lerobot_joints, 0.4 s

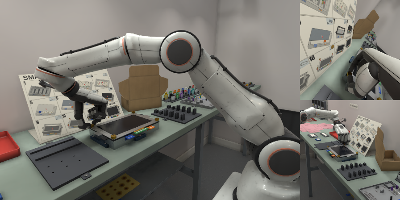R joints -29 38 64 -74 114 76, 679 185 42, 1 -5 -100, 15 -99 5, 2, tips 21 49 154, 26 82 156, 9 62 93, -14 58 83, -30 58 75. Torso joints 355. Base. Camera 11 531 339, 66 -71 -25, -73 -68 -2
{"j1.pos": -29.4, "j2.pos": 38.5, "j3.pos": 63.9, "j4.pos": -74.2, "j5.pos": 113.9, "j6.pos": 76.2, "grip.pos": 1, "thumb_x.pos": 20.6, "thumb_y.pos": 48.7, "thumb_z.pos": 154.4, "index_x.pos": 26.0, "index_y.pos": 81.7, "index_z.pos": 156.2, "middle_x.pos": 9.0, "middle_y.pos": 61.6, "middle_z.pos": 93.1, "ring_x.pos": -13.6, "ring_y.pos": 57.9, "ring_z.pos": 83.0, "little_x.pos": -30.2, "little_y.pos": 57.6, "little_z.pos": 74.8, "t1.pos": 354.7, "forward.pos": 0.0, "left.pos": 0.0, "turn_left.pos": 0.0}

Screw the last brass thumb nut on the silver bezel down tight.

{"j1.pos": -27.8, "j2.pos": 50.8, "j3.pos": 43.5, "j4.pos": -88.4, "j5.pos": 144.2, "j6.pos": 68.5, "grip.pos": 0, "thumb_x.pos": 29.3, "thumb_y.pos": 76.1, "thumb_z.pos": 138.4, "index_x.pos": 30.6, "index_y.pos": 56.6, "index_z.pos": 140.5, "middle_x.pos": 9.0, "middle_y.pos": 64.5, "middle_z.pos": 88.9, "ring_x.pos": -14.2, "ring_y.pos": 60.4, "ring_z.pos": 79.9, "little_x.pos": -30.7, "little_y.pos": 59.4, "little_z.pos": 72.1, "t1.pos": 354.9, "forward.pos": 0.0, "left.pos": -0.1, "turn_left.pos": 0.0}
